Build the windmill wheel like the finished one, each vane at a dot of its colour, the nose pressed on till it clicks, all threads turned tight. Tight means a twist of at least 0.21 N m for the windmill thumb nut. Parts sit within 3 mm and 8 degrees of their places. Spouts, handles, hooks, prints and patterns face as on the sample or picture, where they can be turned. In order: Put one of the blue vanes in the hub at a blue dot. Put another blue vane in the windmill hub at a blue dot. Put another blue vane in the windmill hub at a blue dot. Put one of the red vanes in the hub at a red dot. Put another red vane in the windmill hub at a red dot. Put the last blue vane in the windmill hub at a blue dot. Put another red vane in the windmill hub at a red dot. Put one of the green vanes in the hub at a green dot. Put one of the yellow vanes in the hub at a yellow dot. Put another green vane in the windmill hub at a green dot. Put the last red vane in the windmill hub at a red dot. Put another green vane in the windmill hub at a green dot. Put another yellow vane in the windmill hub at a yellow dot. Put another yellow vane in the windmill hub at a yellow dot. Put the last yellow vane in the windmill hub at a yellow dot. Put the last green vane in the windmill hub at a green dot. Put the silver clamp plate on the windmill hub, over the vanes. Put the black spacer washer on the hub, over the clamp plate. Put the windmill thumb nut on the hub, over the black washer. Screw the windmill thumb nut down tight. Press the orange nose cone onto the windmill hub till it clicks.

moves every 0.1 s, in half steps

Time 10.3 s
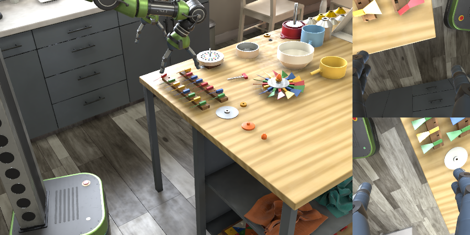C534 R493691618500600500597500523126t500425646i512574647m488574647e432605597 L456706727500600500403500477126t500575645i512426647m488426647e396619704

R492496497 L496496497
L496496499
L496494499500498498500
L505492505506494491500
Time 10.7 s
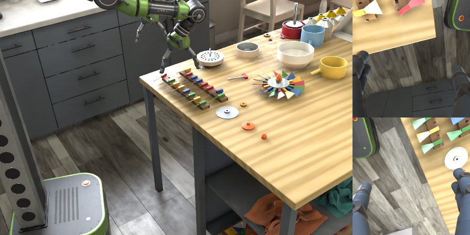C534 R493691618500600500597500523126t500425646i512574647m488574647e432604597 L456705727501600500403501476126t500575645i512426647m488426647e396619704

L521486510511486484500
L537476519515476474500
L548464527518468467500
L547456533519462461500
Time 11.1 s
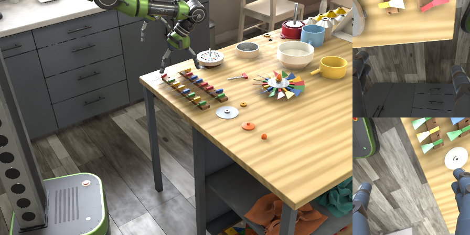C534 R493691618500600500597500523126t500425646i512574647m488574647e432604597 L463701731515598511409518463126t500575645i512426647m488426647e392624703

L542450536517458460500
L532446538515454460500
L521444542513452462500
L504444545511452463500
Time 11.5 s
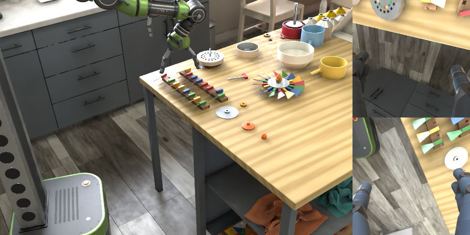C534 R493691618500600500597500523126t500425646i512574647m488574647e432604597 L470692739532591526429542443126t500575645i512426647m488426647e384631702

L491444551506450467500
L473446558504448468500
L458450564501446472500
L441456569499444473500
